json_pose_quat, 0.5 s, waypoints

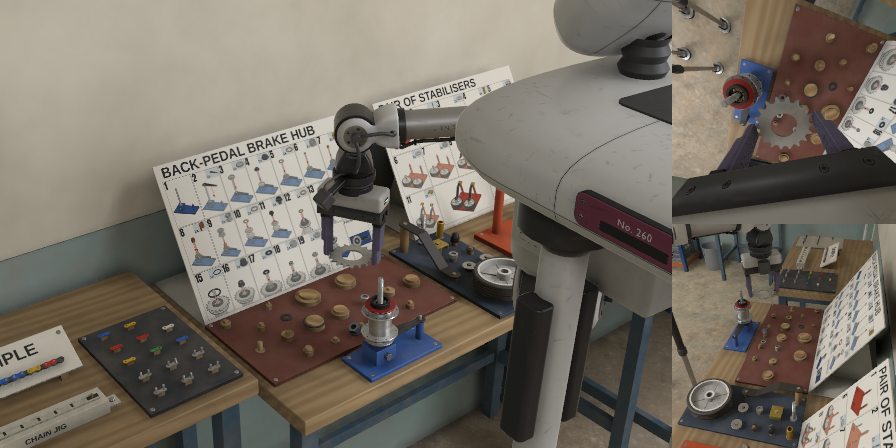R 686 12 171, 1 0 -100, 82 58 1, 75. Camera -442 791 948, 74 -49 -47, -55 -84 1
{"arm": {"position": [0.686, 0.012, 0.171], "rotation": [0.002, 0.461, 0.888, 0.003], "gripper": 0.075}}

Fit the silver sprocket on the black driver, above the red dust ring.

{"arm": {"position": [0.606, 0.010, 0.162], "rotation": [-0.001, 0.461, 0.888, 0.002], "gripper": 0.069}}
